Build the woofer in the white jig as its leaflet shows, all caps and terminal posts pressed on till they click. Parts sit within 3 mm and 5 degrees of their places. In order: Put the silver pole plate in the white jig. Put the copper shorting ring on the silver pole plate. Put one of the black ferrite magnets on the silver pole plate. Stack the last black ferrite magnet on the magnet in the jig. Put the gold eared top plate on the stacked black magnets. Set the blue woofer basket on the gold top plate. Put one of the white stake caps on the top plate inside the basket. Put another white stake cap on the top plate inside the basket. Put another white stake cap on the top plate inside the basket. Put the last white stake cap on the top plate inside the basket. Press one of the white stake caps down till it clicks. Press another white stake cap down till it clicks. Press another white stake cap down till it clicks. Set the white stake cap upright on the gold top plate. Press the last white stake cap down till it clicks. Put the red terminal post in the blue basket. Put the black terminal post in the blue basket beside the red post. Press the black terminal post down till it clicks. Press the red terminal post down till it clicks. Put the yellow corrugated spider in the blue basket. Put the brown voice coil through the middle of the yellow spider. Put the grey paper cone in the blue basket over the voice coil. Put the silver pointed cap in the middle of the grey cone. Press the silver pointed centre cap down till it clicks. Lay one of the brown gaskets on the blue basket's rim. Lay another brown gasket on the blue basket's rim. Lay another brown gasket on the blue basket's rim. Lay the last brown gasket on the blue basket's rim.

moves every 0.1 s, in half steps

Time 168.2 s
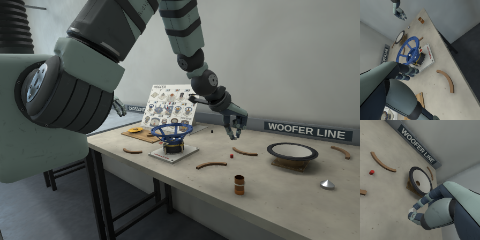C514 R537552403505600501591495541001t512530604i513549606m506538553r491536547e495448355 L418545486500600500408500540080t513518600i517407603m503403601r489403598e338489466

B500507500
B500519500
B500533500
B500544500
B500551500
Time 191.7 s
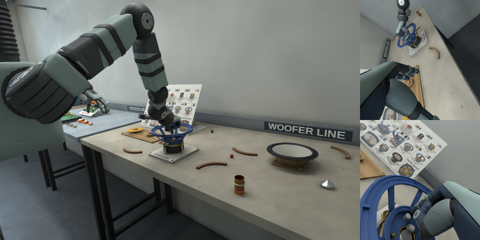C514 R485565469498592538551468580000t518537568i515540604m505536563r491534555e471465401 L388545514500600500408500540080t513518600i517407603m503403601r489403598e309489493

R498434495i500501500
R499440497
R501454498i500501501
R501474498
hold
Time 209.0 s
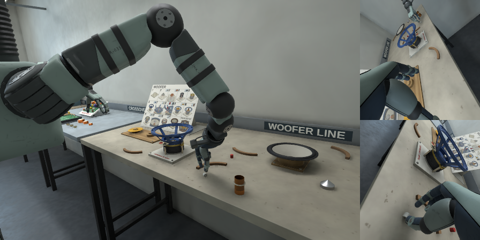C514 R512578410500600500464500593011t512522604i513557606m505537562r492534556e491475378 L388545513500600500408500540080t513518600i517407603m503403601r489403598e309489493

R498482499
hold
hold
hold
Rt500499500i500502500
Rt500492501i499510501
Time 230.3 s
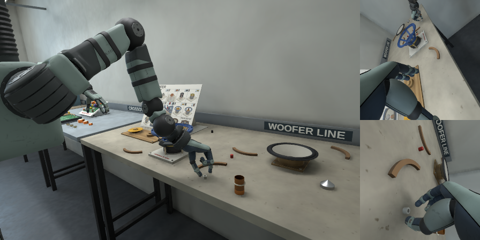C514 R513582405519593468592495540013t513521604i513558605m506537562r492534555e464472414 L388545514500600500408500540080t513518600i517407603m503403601r489403598e309489493

R499510497
R501508498
R501508498
R499508497
R499506497
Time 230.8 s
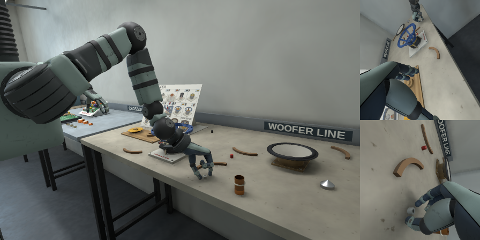C514 R513585405519593467592495540013t513521604i513558605m506537562r492534555e464475415 L388545514500600500408500540080t513518600i517407603m503403601r489403598e309489493

R501506498
hold
R500500496
hold
hold
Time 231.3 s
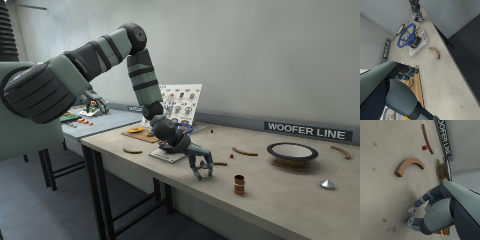C514 R513585405519593467592495540013t512521604i513558605m506537562r492534555e465475415 L388545514500600500408500540080t513518600i517407603m503403601r489403598e309489493

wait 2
Rt501500501
Rt500502500i499499500
R501500498t500505500i500496500
R503500499500498500500t500505500
Rt500505500i500496500
R502500496t500504500i500496500
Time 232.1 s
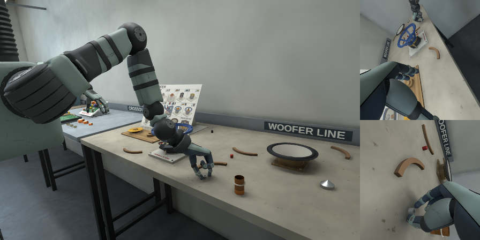C514 R513585405519593467591495541007t512526605i513554605m506537562r492534555e465475415 L388545514500600500408500540080t513518600i517407603m503403601r489403598e309489493

Rt500505500i500496500
Ri500495500
Rt500505500i500495500
Rt500502499i500498499
Rt501506498i501495498m500500499r500500499
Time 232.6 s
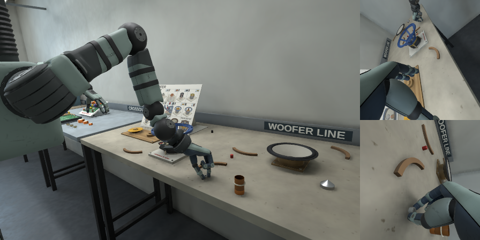C514 R513585405519593467591495541001t512530605i513550606m506537562r492534555e465475415 L388545514500600500408500540080t513518600i517407603m503403601r489403598e309489493

Rt502510496i502491496m500500497r500500497
Rt502511496i502489496
R501494498502502501500t501509497i501491497m500500497
R501490498505502503500t500504499i500495499m500500497r500500498
R500490496513500506500t500502499i500497499r500500498
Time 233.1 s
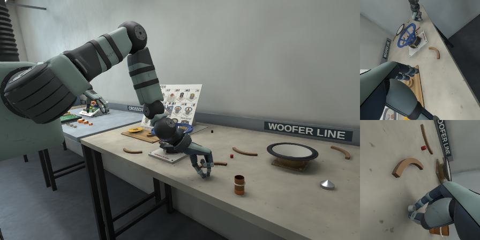C514 R513584405518593469592495540000t513532604i513549605m506537559r492534552e465474414 L388545514500600500408500540080t513518600i517407603m503403601r489403598e309489493

R501494494518500509500m500500497r500500498
R503494493523500511500r500501498
R504494491528500511500t501504499
R503494490532500513500
R503498490534500516500
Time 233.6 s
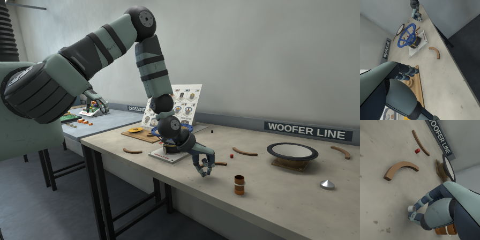C514 R514583405509599490592496539000t513531604i513549605m506537556r492535549e475467400 L388545514500600500408500540080t513518600i517407603m503403601r489403598e309489493

R503498490536500517500
R503498490537500515500
R503500490537500515500t500504499
R502500492535498515500
R502502492534498516500
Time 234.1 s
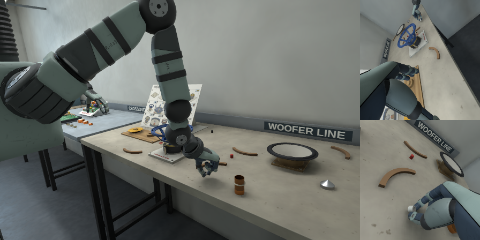C514 R514583404494597522593497537000t513531604i513549605m506537556r492535549e489469373 L388545513500600500408500540080t513518600i517407603m503403601r489403598e309489493

R502502492536498517500
R502502492537498515500
R501504494537500515500
R501504494537500515500
R501506494534498516500
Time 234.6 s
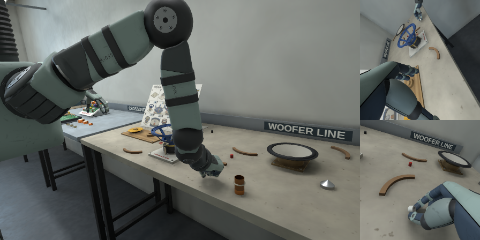C514 R514583404480583551593499537000t512531604i513549605m506537556r492535549e495480352 L388545513500600500408500540080t513518600i517407603m503403601r489403598e309489493

R499506493532498516500
R498504495530500512500
R500504496526500510500
R499504497521500508500
R499504497514500507500
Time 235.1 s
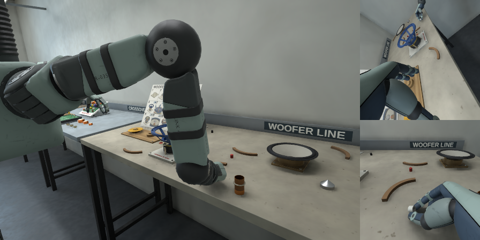C514 R514584404471566570593500538000t512531604i513549605m506537556r492535549e496493340 L388545513500600500408500540080t513518600i517407603m503403601r489403598e309489493

R498502499511500505500
hold
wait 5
R498498499
hold
hold
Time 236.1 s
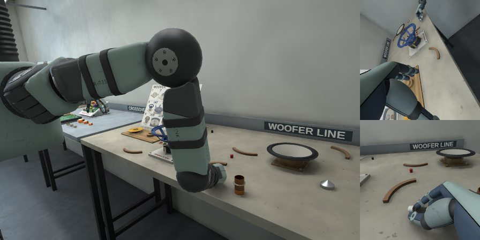C514 R514584404470562573593500538000t512531604i513549605m506537556r492535549e496495338 L388545513500600500408500540080t513518600i517407603m503403601r489403598e309489493

hold
R498500499
R498502499
R498504499
R498504499
R498504499500498500500
R498504499
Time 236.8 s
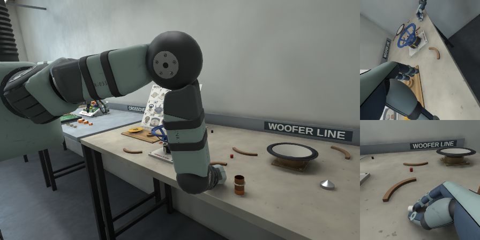C514 R514585404470561573592500538000t513531604i513549605m506537556r492535549e496497338 L388545513500600500408500540080t513518600i517407603m503403601r489403598e309489493

R498498499500500500500
hold
hold
hold
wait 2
R499494497497500496500i500497499
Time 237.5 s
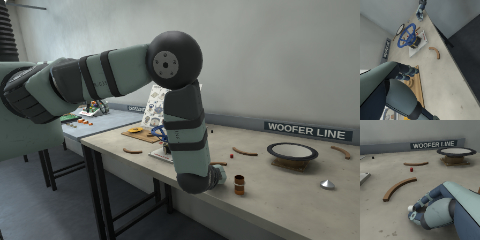C514 R514585404469562573592500538000t513531604i513549605m506537556r492535549e496496338 L388545513500600500408500540080t513518600i517407603m503403601r489403598e309489493

R498488499494500495500t500503499
R497486501489500495500m500500501r500500501
R497490501484500492500
R497492501478500490500
R496492503472502489500
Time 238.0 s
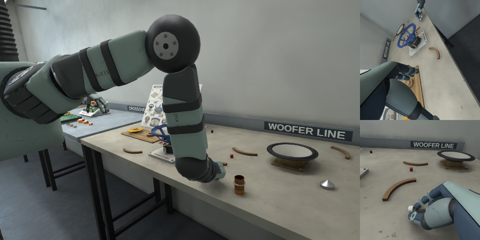C514 R514583404474572565592499538000t512531604i513549605m506537557r492535550e496489343 L388545513500600500408500540080t513518600i517407603m503403601r489403598e309489493

R498490504468502487500
R498490504466500484500
R496492503466500484500
R496494505466502484500
R497494505466502484500
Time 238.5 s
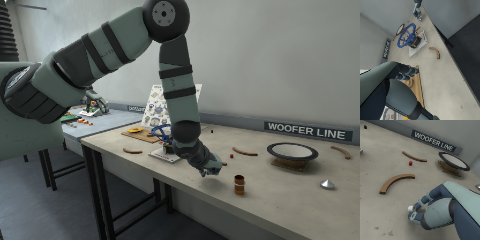C514 R514582404486590540593498538000t512531604i513549605m506537557r492535550e493475359 L388545513500600500408500540080t513518600i517407603m503403601r489403598e309489493

R497494505464500483500
R497496505463500485500
R495498506465502485500
R495500506465502485500
R496500505466500484500
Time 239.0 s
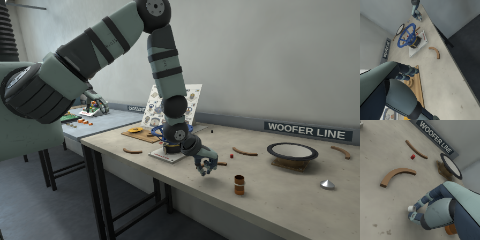C514 R513582405500600509592497538000t512531604i513549605m506537557r492535550e483466384 L388545513500600500408500540080t513518600i517407603m503403601r489403598e309489493

R498502504464500483500
R498502504466500484500
R497502505468502484500
R496502503469502485500
R497504501475500488500
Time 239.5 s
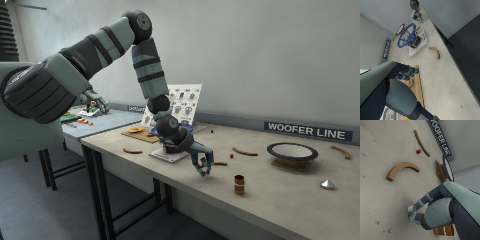C514 R513583406514597479592495540000t512531604i513549605m506537557r492535550e469470408 L388545514500600500408500540080t513518600i517407603m503403601r489403598e309489493

R498504499478500490500
R500504500484500492500
R498504499489500495500
hold
hold
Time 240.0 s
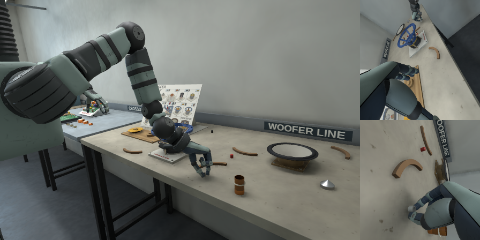C514 R513584406520592467591494541000t512531604i513549605m506537557r492535550e463474416 L388545514500600500408500540080t513518600i517407603m503403601r489403598e309489493

hold
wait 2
R502500496
R503500495
hold
hold
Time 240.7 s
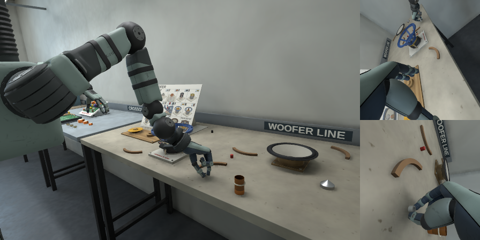C514 R513584405520592467591494541000t512531604i513549605m506537557r492535550e464474415 L388545514500600500408500540080t513518600i517407603m503403601r489403598e309489493

hold
R499500497499500502500
R498502499
R500504500
R501506498
R501504498
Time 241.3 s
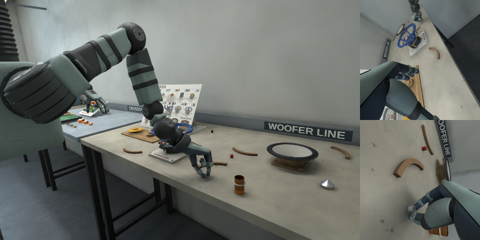C514 R513585406520592467591495541000t512531604i513549605m506537557r492535550e464475416 L388545514500600500408500540080t513518600i517407603m503403601r489403598e309489493

R499504497500502500500
R499504497
R499504497
R501504498
R501500498
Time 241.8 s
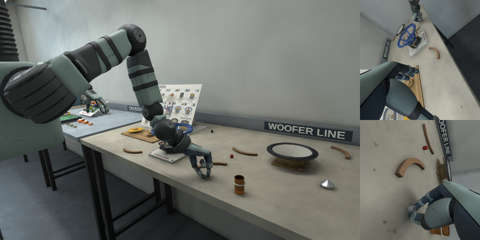C514 R513585406519592466592495540000t512531604i513549605m506537557r492535550e464476416 L388545514500600500408500540080t513518600i517407603m503403601r489403598e309489493

Rt502503500i500498500
hold
hold
R499500497i501496499
hold
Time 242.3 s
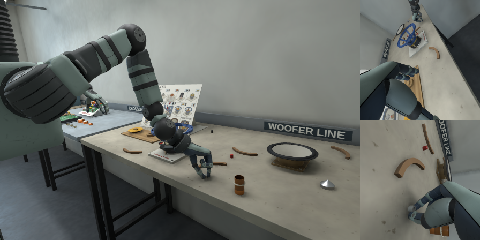C514 R513585406519592466592495540000t512531604i513550605m506537557r492535550e464476416 L388545514500600500408500540080t513518600i517407603m503403601r489403598e309489493

Ri500497499
Rt500501500i499500500
Rt500499500i500501500
Ri500501500
Rt500498500i500501500
Rt500498500i499501500
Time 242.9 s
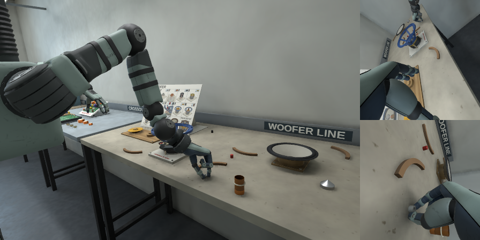C514 R513585406519592466592495540001t512530604i513551606m506537557r492535550e464476416 L388545514500600500408500540080t513518600i517407603m503403601r489403598e309489493

Rt500494500i499504500
Rt501490500i500506500m500500502r500499502
Rt501489500i500505500m500499503r500499503
Rt501491500i500502500m500499504r500499504
Rt501493500
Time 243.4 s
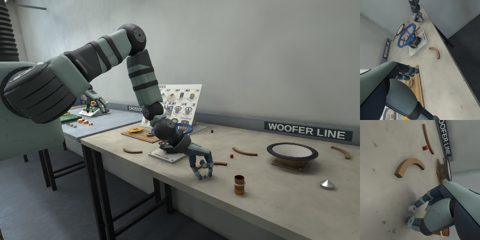C514 R513585406519592466592495540013t512520604i513557606m506536560r492534554e464476416 L388545514500600500408500540080t513518600i517407603m503403601r489403598e309489493

Rr500500502
Rm499500502
Rt502499501
hold
R499500497t502501501
R499500497
Rt502501501
Rt502502501
hold
Rt502502500
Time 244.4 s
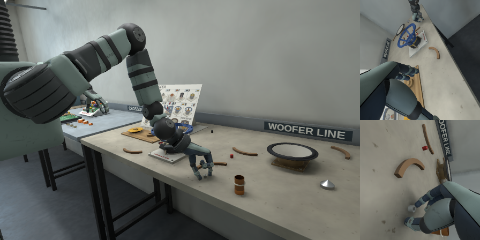C514 R513585406519592466592496540013t512520605i513557606m505536562r492534555e464475416 L388545514500600500408500540080t513518600i517407603m503403601r489403598e309489493

Rt502502499
R502500501t502503499
R501498503
R500498504
R500500504500498500500t500501500
R499502502t499500500
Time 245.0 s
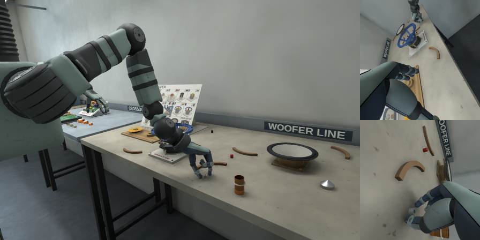C514 R513585407519592466591496541011t514523604i513557606m505536562r492534555e463475416 L388545514500600500408500540080t513518600i517407603m503403601r489403598e309489493

Rt499499500
R499502497t499499500
Rt499500500i500498500
Rt499504500i500495500
Rt500504500i500494500
Rt500504500i500494500
Rt501504500i501494500
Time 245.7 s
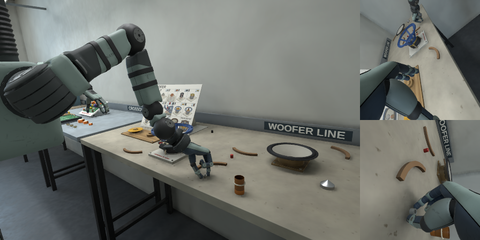C514 R513585407519592466591496541005t512526604i513551606m505536562r492534555e463475416 L388545514500600500408500540080t513518600i517407603m503403601r489403598e309489493

Rt501504500i501494500
Rt501505500i501494500
Rt501503499i501496498
Rt501508497i501492496m500500498r500500498
Rt501509497i501492496m501500497
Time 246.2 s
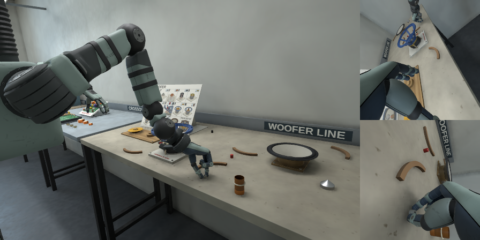C514 R513585407519592466591496541001t512527605i514547605m505536562r492534555e463475416 L388545514500600500408500540080t513518600i517407603m503403601r489403598e309489493

Rt502508498i501494498r500500497
R501500498t502505499i501497500m500500497
Rm500500497r500500498
Ri500495499r500501498
Ri500495498
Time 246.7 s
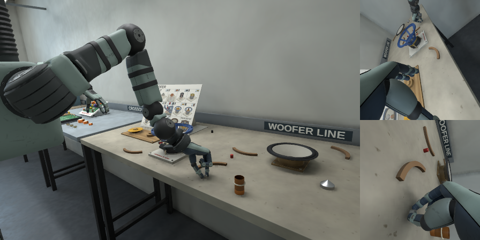C514 R513585407519592466591496541001t512528604i514547606m505536557r492534551e463475416 L388545514500600500408500540080t513518600i517407603m503403601r489403598e309489493

hold
R500496496503500499500
R500490496506502501500
R502486496510502503500
R503490495515500505500
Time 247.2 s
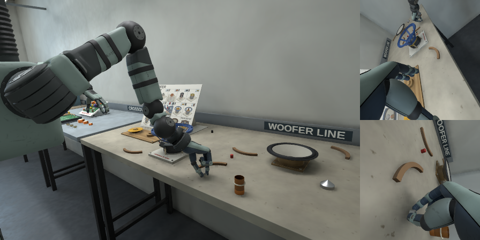C514 R513584407518594470592495540001t513528604i513547606m506536557r492535550e464473415 L388545514500600500408500540080t513518600i517407603m503403601r489403598e309489493

R502494492522500510500
R503492490525500512500
R503492490532500513500
R503496490535500515500
R503498490536500517500
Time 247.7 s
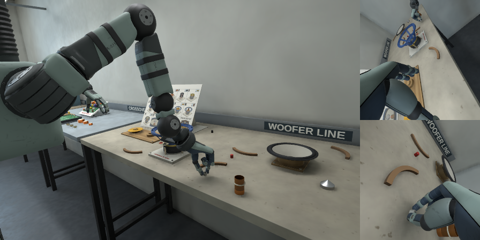C514 R513582407508599494592495538001t513528604i513547606m506536557r492535550e475467399 L388545514500600500408500540080t513518600i517407603m503403601r489403598e309489493

R503498490536498517500
R503498490536498517500
R504498491537500515500
R502500492537500515500
R502502492537498515500
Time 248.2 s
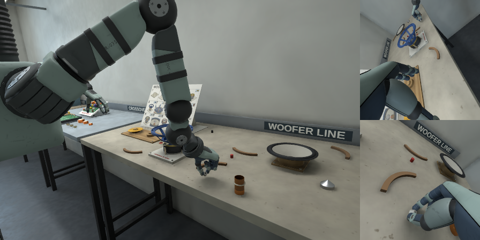C514 R513582406493596526593497537001t513528604i513547606m506536557r492535550e489469372 L388545513500600500408500540080t513518600i517407603m503403601r489403598e309489493

R502502492537498515500
R502502492537498515500
R501502494537498515500
R499504493536498517500
R499506493534498516500t500505499
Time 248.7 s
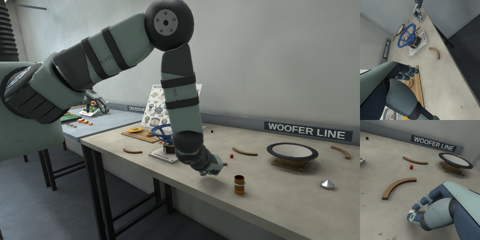C514 R514582406479581555593499538001t513528604i513547606m506536557r492535550e495481351 L388545513500600500408500540080t513518600i517407603m503403601r489403598e309489493

R500506496533498514500
R500506496530500512500
R500504496523500511500
R499504497518500509500
R498502499513500504500
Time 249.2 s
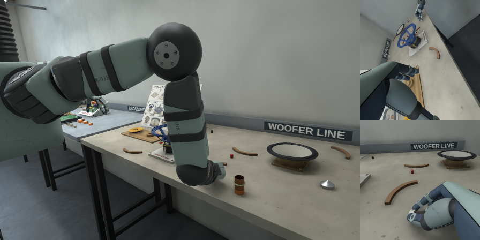C514 R514583406470562572592500538001t512528605i513547605m506536557r492535550e496494340 L388545513500600500408500540080t513518600i517407603m503403601r489403598e309489493

R498500499508500502500
hold
hold
hold
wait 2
R496498500
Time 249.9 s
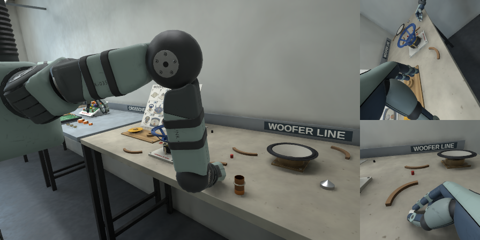C514 R514583406470560574593499538001t512528605i513547605m506536557r492535550e496496339 L388545513500600500408500540080t513518600i517407603m503403601r489403598e309489493

hold
hold
hold
R498500499
R498502499
R501504498
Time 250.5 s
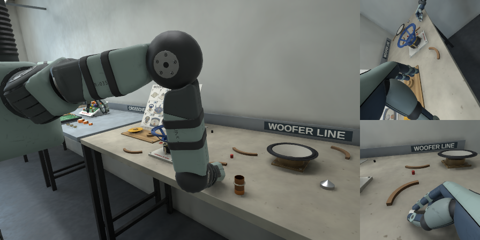C514 R513584406470560574592499538001t512528605i513547605m506536557r492535550e496496339 L388545513500600500408500540080t513518600i517407603m503403601r489403598e309489493

R501504498
R498504499499500502500
R498504499
R498504499
R498504499498498499500
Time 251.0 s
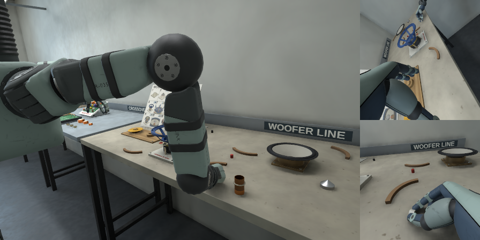C514 R513585406469560574592500538001t512528605i513547605m506536557r492535550e497497339 L388545513500600500408500540080t513518600i517407603m503403601r489403598e309489493

R499504497
R499498497500500500500
hold
hold
hold
hold
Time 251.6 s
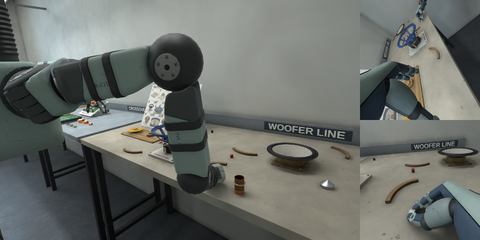C514 R514585406469560574592500538001t513528605i513547605m506536557r492535550e497497339 L388545513500600500408500540080t513518600i517407603m503403601r489403598e309489493

hold
Rt499503499i500498499
Rt500501500i500499500
Rt500499500i500501500
hold
